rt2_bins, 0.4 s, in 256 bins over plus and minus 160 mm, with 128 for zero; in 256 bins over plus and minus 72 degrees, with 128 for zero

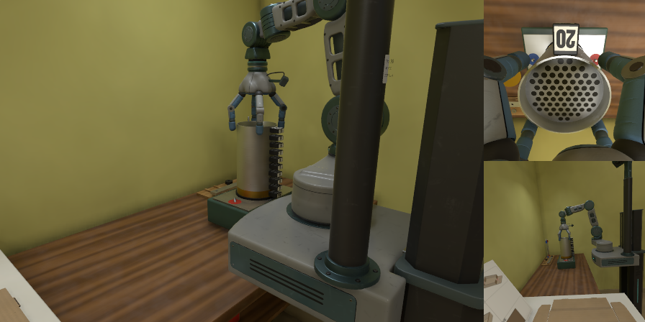R 425 -223 312, 0 0 -100, 70 71 0, 128, tips 0 -73 157, 72 0 158, 0 74 158, -74 0 158. Base. Camera -235 576 478, 65 -72 -26, -74 -67 0

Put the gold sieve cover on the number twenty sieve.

0 128 128 132 128 128 128 35 128 129 128 129 128 128 128 126 128 129 128 128 128 128 128
